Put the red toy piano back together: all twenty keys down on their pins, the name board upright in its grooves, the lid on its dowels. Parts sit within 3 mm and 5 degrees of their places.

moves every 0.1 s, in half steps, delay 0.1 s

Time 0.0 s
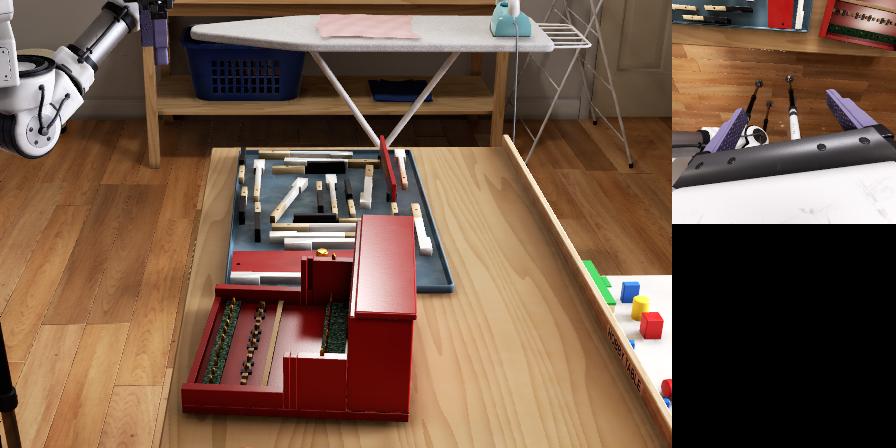C524 R428615670501600500532500405110e416600748

hold
B501502498
B505508492
B511516484
B516523476
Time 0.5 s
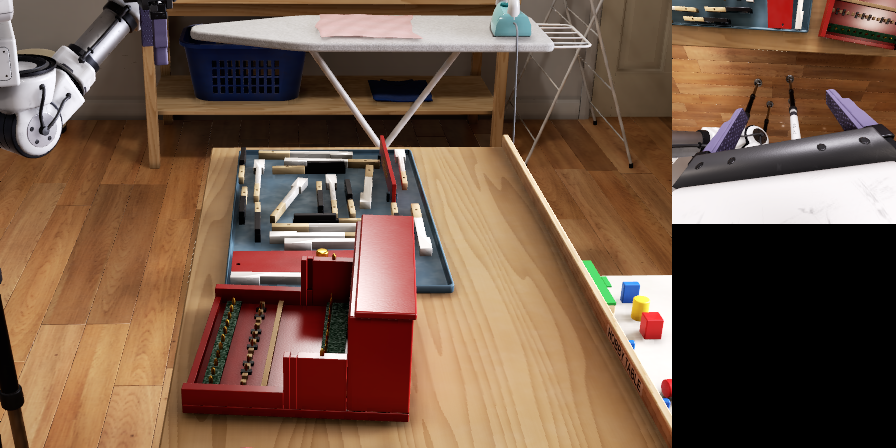C524 R429614670501600501531500405110e417600749

B520529470
B524534465
B526537462
B528539460
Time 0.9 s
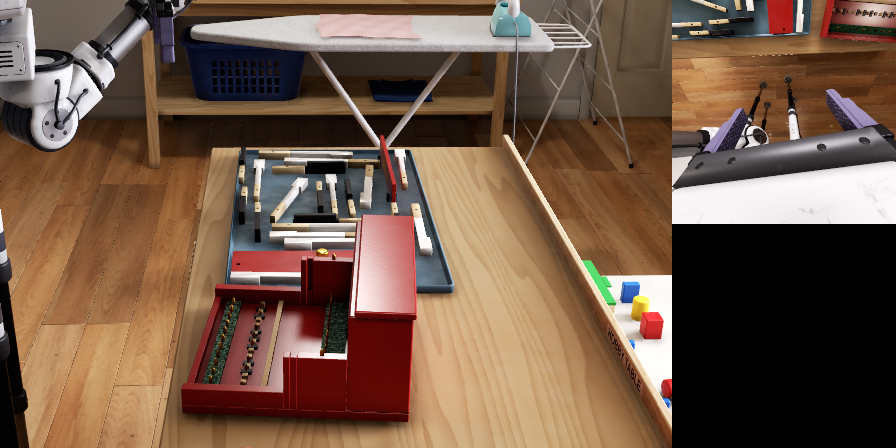C524 R432614674501600501522500402110e426599753

B528539460
B526537461
B523533465
B520528470
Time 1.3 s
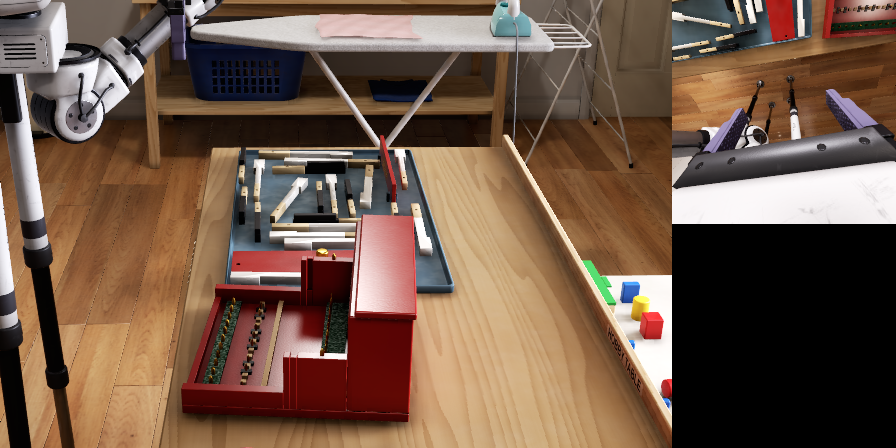C524 R438615679501600500511500401110e441599758

B516522477
B510515484
B505508492
hold
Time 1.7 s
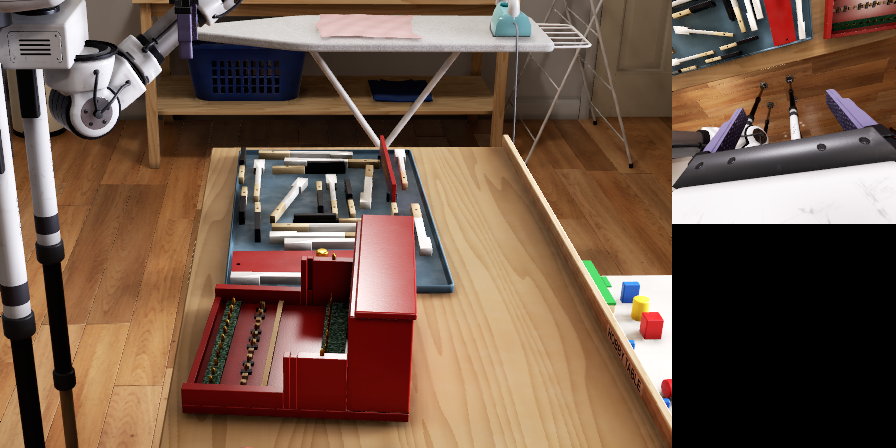C524 R441615681501600500505500400110e450600759

hold
hold
hold
R503506509500496500460
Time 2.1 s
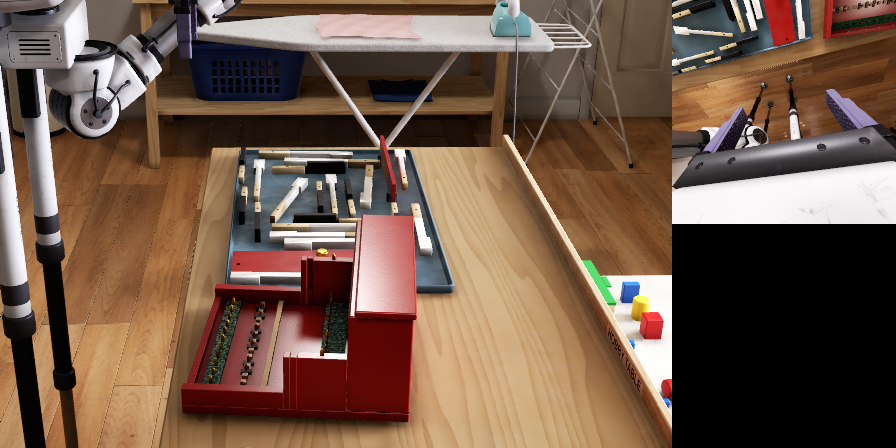C524 R441615681501600500505500400110e450600759

R510514522500490500460
R519528541500476500460
R528542560500464500500
R534552575500450500500
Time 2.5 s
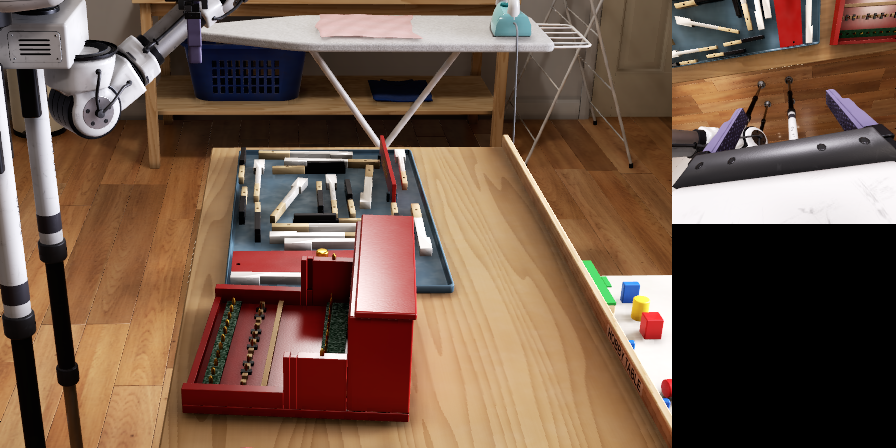C524 R443619687501600500517500401107e449602765

R536556582500438500460
R536556582500430500460e435530587
R535554579500428500460e427522578
R534552577500426500464
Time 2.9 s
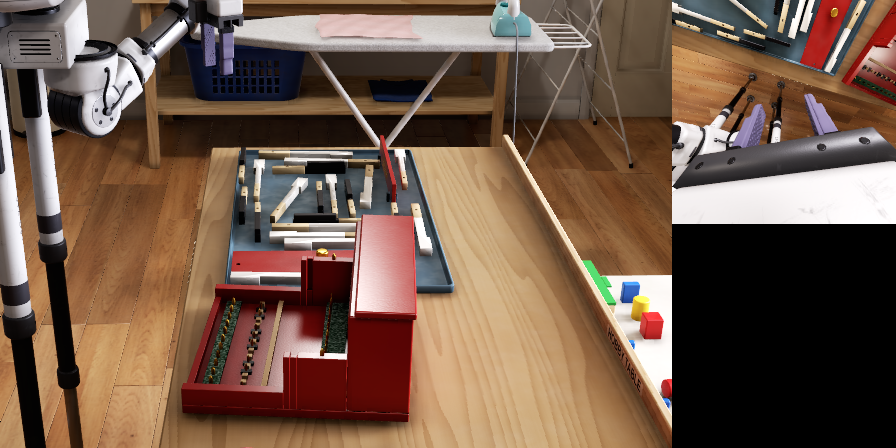C524 R451631704501600500558500419049e439610783

R532550574502426501500
R533548570502426501500
R532546568500428500500
R531546565500428500500
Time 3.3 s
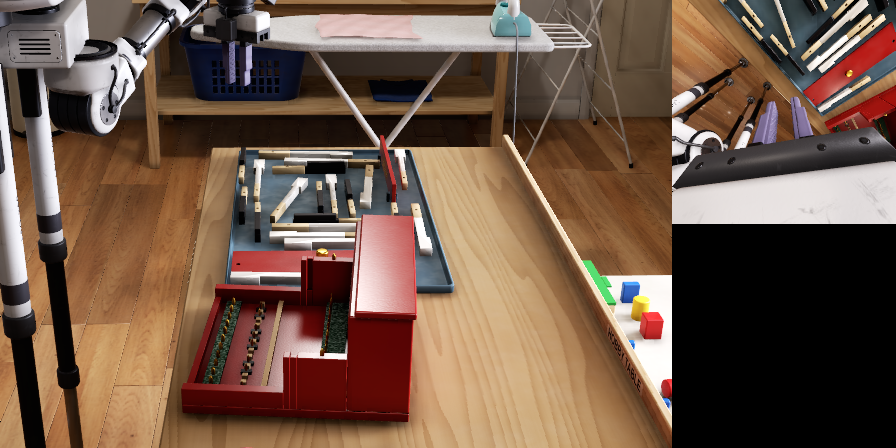C524 R458641719500600501592500461020e424614795

R531544565501426498500
R531544565501426498500e436496519
R530544567500426500500
R530546567500426500500
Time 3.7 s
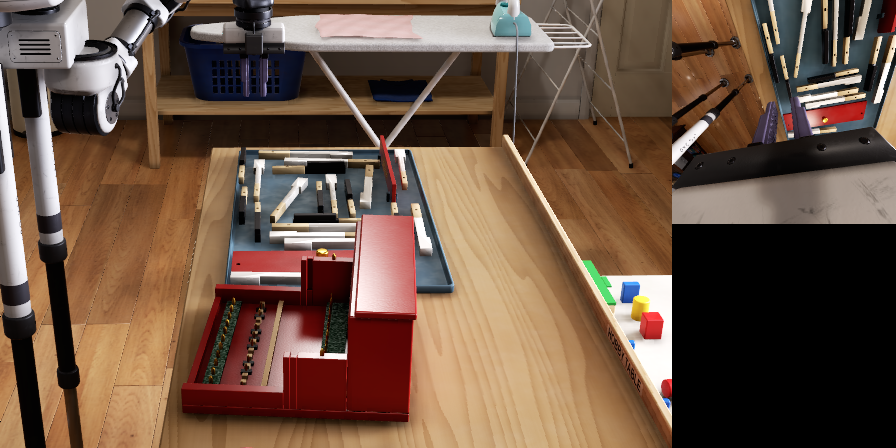C524 R465651733500600500599500514020e411615801

R530548567500426500500
R532548568500426500500
R531548570500428500500
R533552572502428501500e487528515
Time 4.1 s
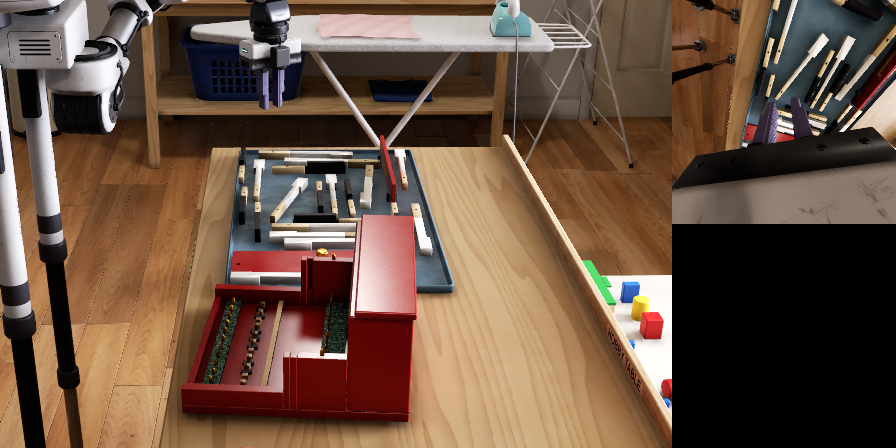C524 R471661747500600500578500563020e402615803

R534554577502426501500e493536517
R537558580501428498500e492528512
R538560582501432498500
R538560584500440500500
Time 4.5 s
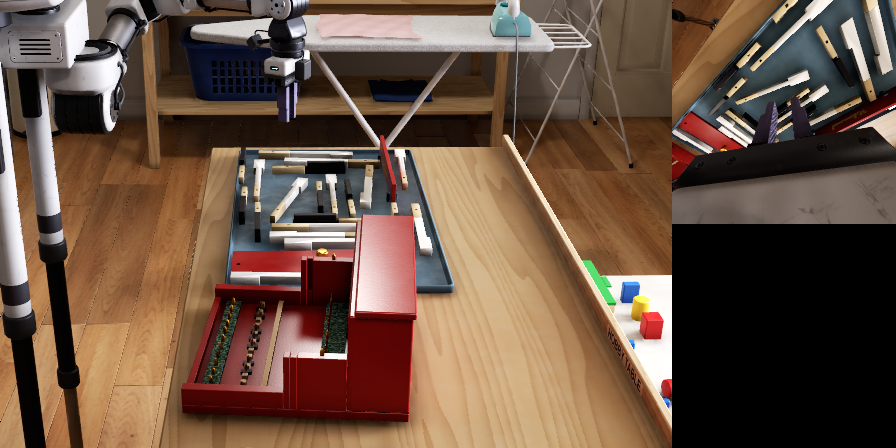C524 R479673764500600500535500594020e399620806

R540560585500448500500
R540560585502466499500
R538560582502484499500
R538560582
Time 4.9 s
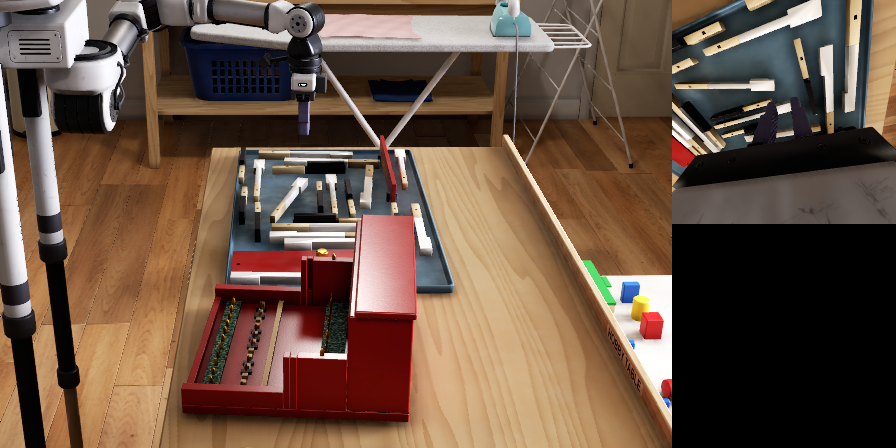C524 R487685781500600500504500600020e400625808

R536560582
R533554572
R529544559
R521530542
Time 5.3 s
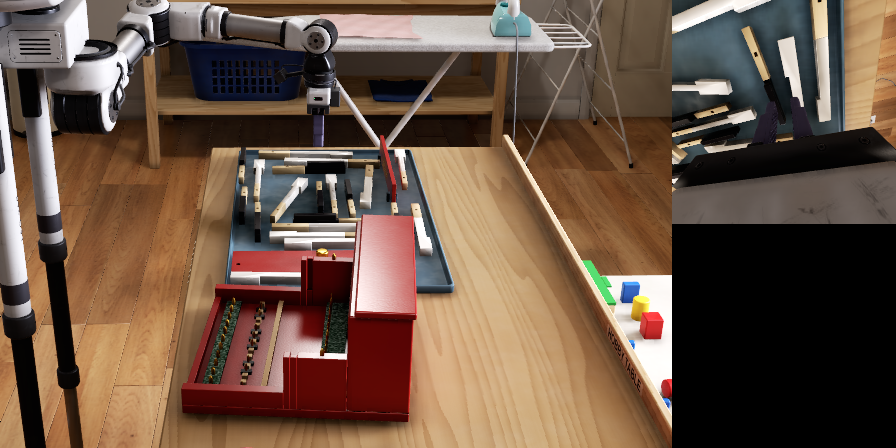C524 R494697798500600500503500600020e404633809

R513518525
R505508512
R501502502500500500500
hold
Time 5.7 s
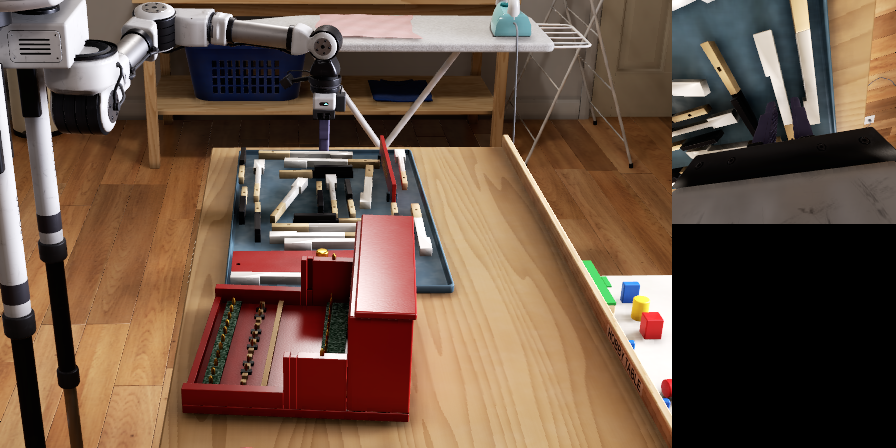C524 R496701802500600500503500600020e406636809

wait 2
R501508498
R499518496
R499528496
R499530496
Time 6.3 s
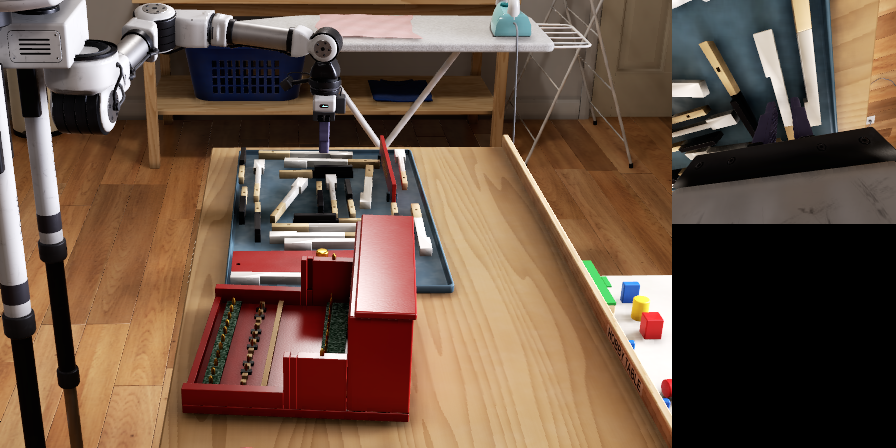C524 R496703802500600500503500600020e406637809

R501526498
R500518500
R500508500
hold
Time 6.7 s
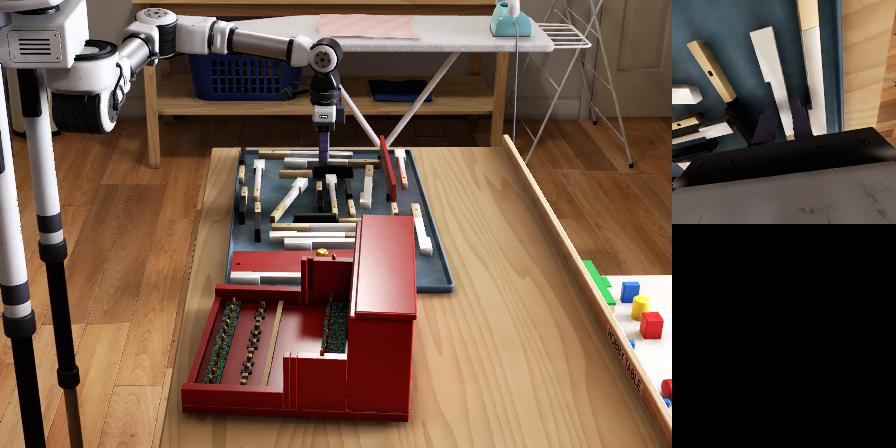C524 R496708801500600500503500600020e406639809

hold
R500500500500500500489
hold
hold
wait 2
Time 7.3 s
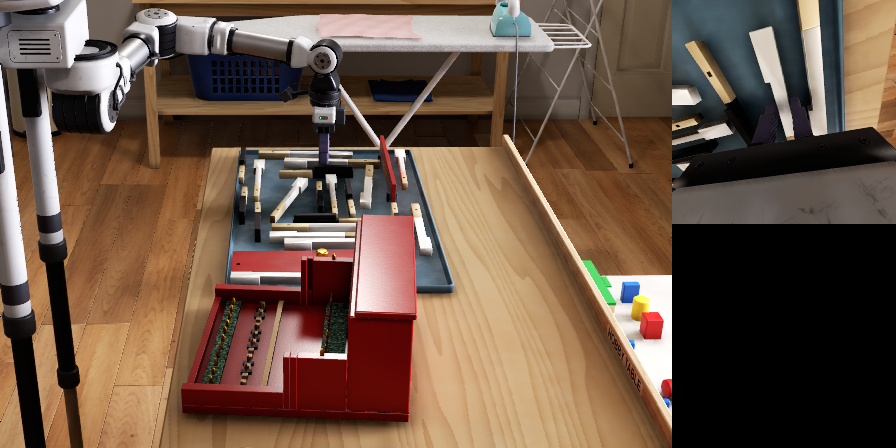C524 R496708801500600500503500600016e406639809

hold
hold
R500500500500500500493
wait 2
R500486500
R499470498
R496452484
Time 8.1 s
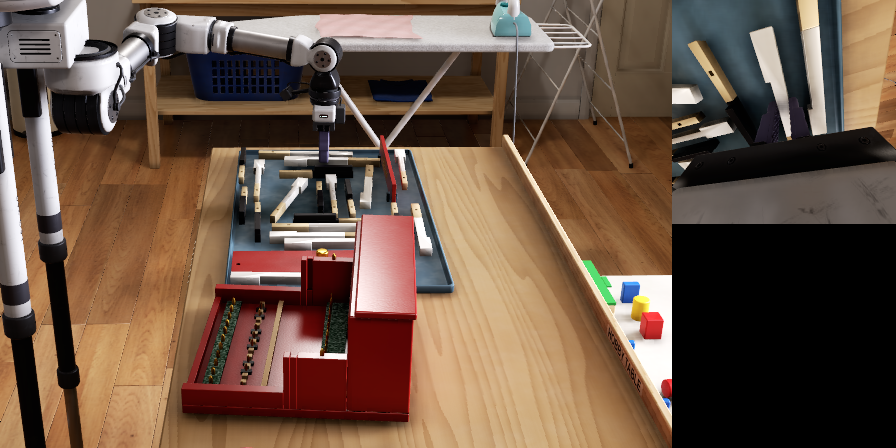C524 R496706801500600500503500600016e406639809

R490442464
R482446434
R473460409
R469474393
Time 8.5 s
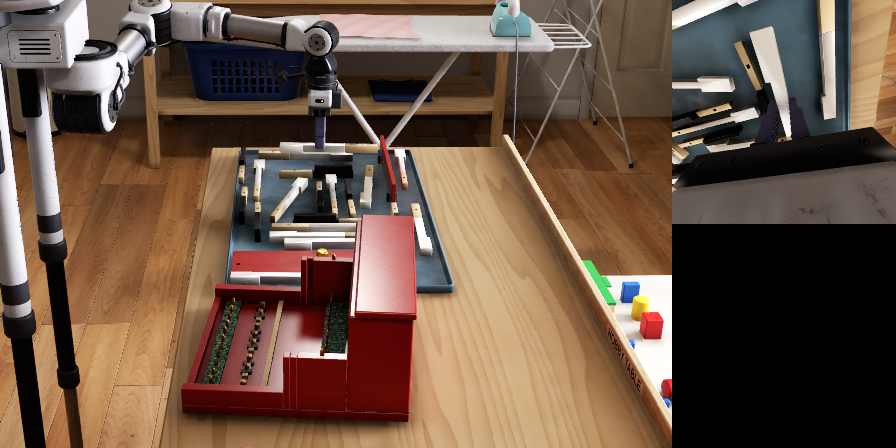C524 R493696791500600500503500600016e405633809

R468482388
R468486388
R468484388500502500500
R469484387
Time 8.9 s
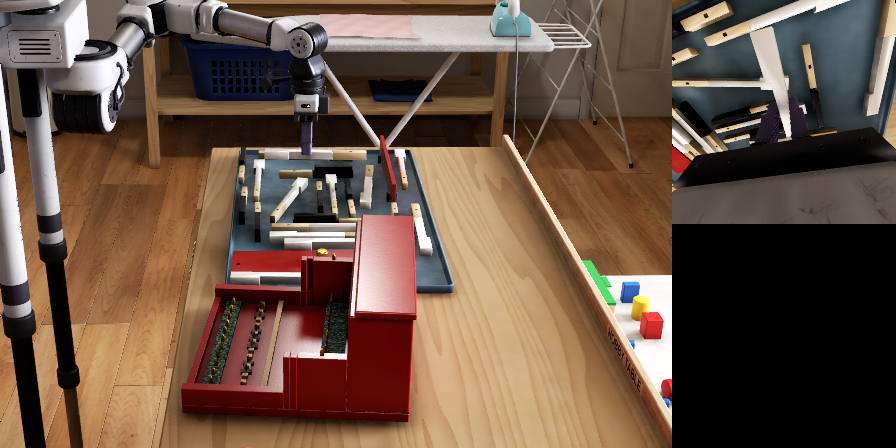C524 R486692768500600501503499600016e404627807

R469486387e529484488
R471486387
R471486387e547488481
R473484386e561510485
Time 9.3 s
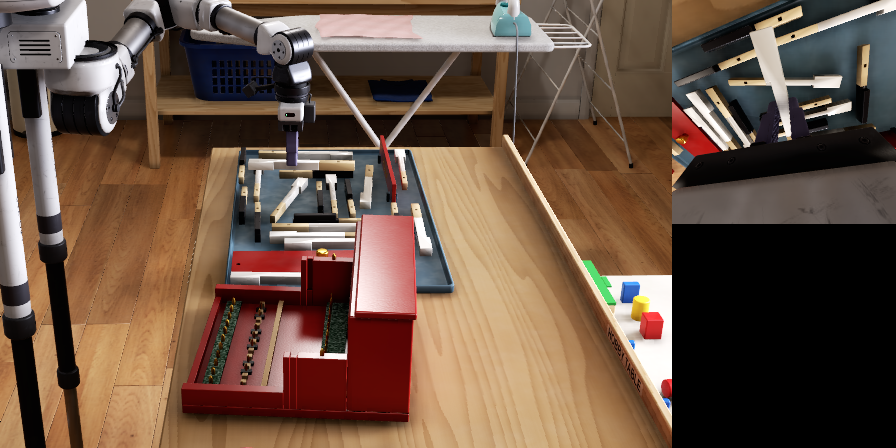C524 R480689744500600501504499600016e410623804

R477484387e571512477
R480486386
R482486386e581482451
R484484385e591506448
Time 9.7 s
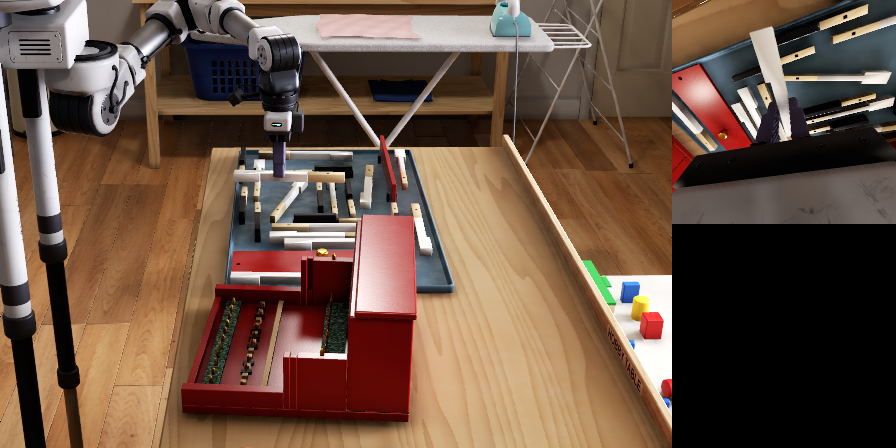C524 R475685721500600501504499600016e425622799

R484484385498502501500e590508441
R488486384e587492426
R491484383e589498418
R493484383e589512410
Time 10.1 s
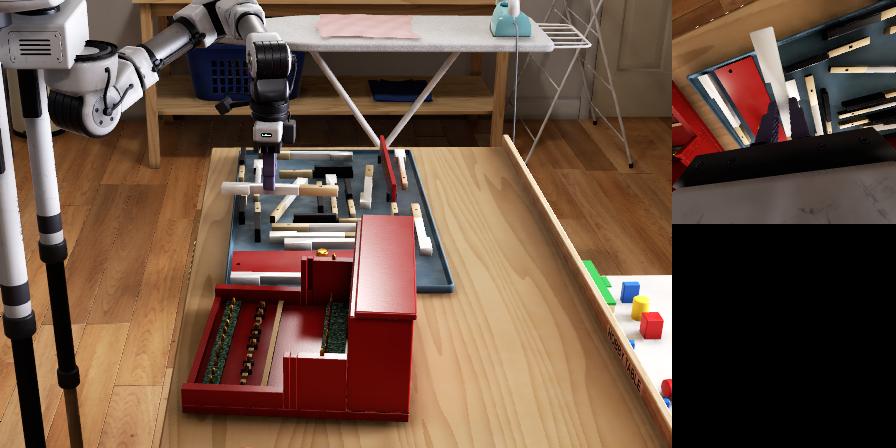C524 R472682696500600500505500600016e443621785

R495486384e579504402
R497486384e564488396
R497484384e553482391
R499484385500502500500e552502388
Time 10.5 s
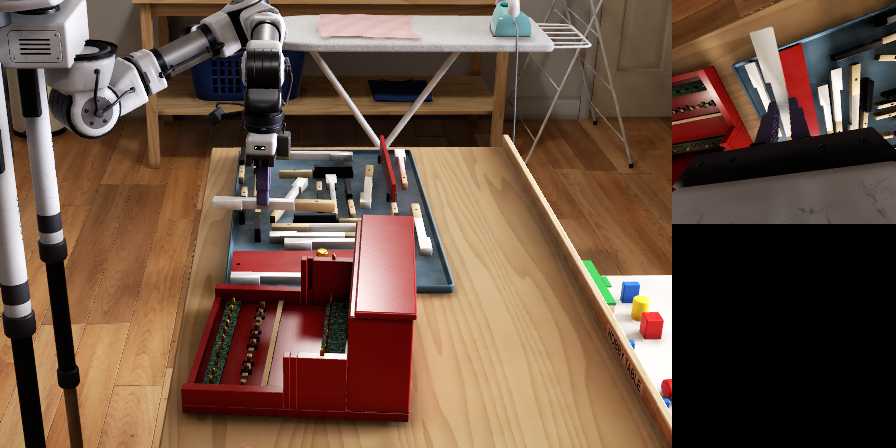C524 R470679672500600500505500600016e460621765

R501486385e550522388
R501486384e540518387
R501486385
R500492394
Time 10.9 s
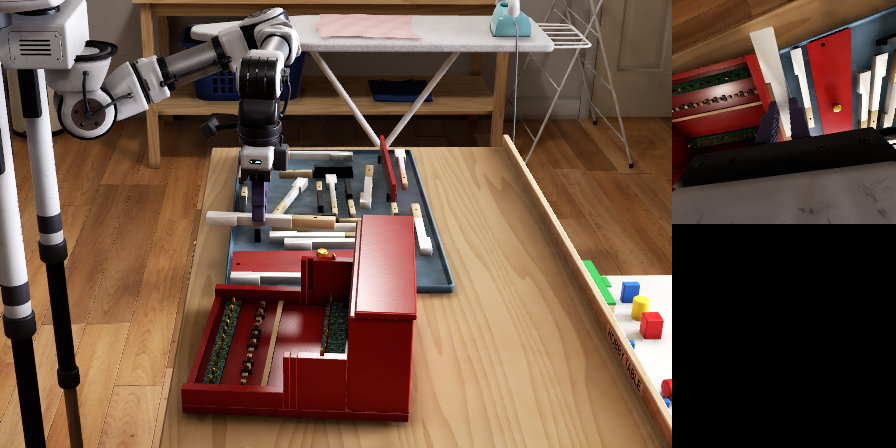C524 R470676647499600500505500600016e470623741

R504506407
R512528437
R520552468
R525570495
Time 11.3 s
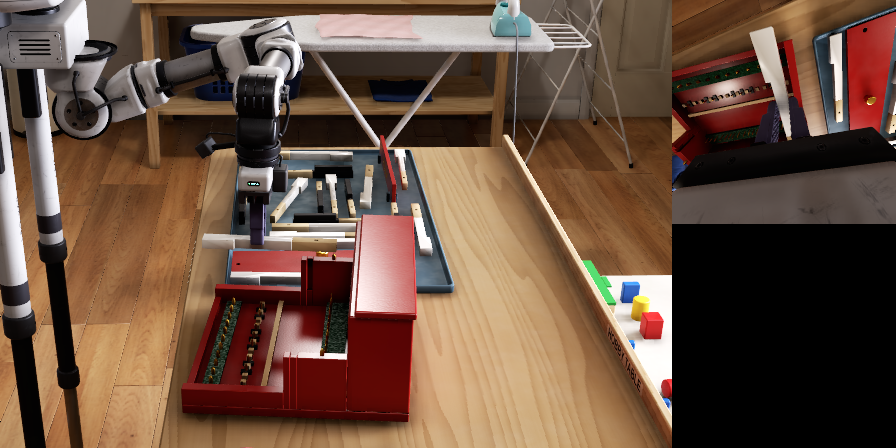C524 R472679630500600500505500600016e472623722

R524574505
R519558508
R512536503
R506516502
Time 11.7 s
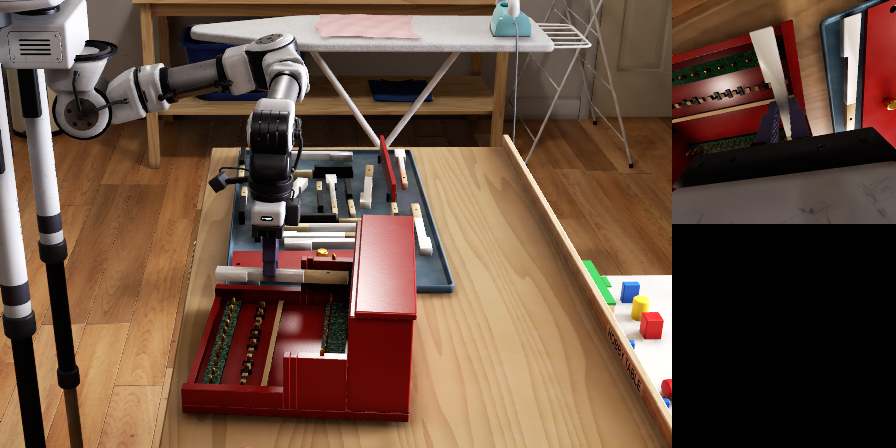C524 R476692631499600500505500600016e474630722

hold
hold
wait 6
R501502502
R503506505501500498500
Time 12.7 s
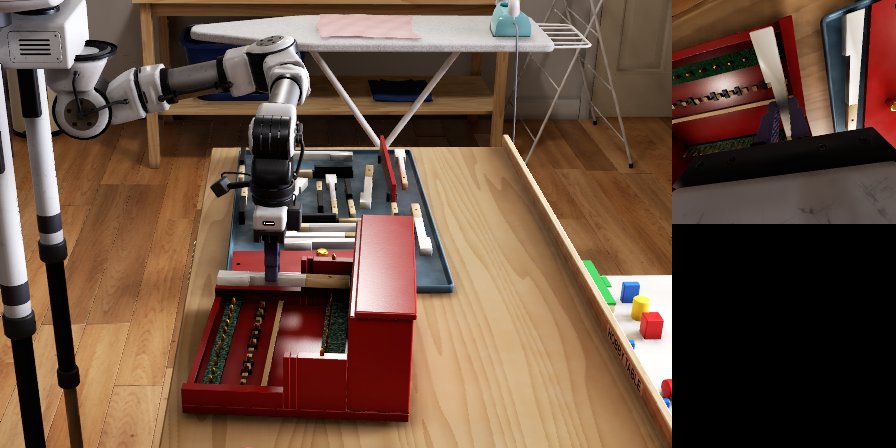C524 R476693631500600500506500600016e475631722

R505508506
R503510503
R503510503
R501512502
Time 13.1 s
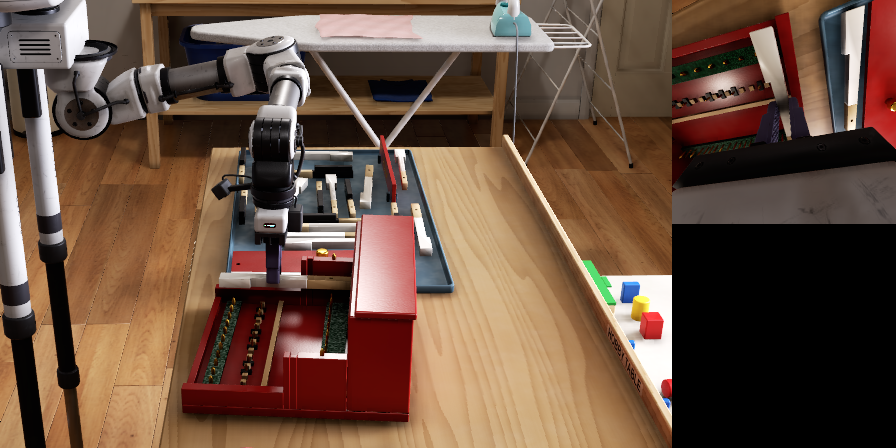C524 R477695632500600500506500600016e475631722

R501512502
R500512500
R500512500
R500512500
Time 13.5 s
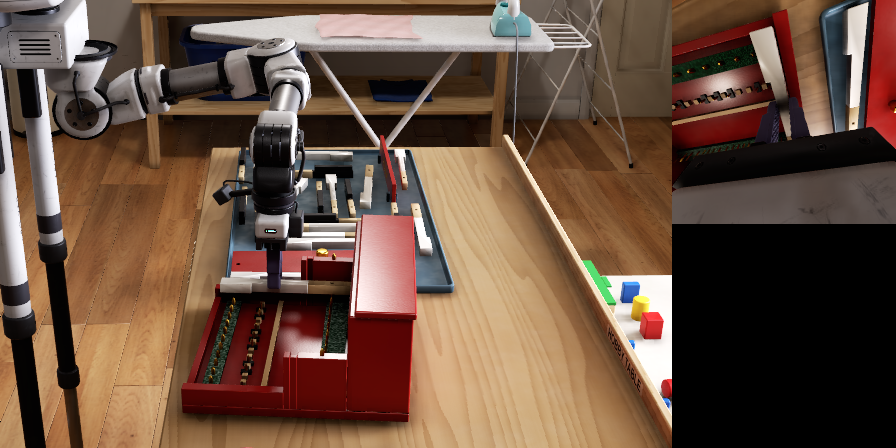C524 R477697632500600500506500600016e475632723

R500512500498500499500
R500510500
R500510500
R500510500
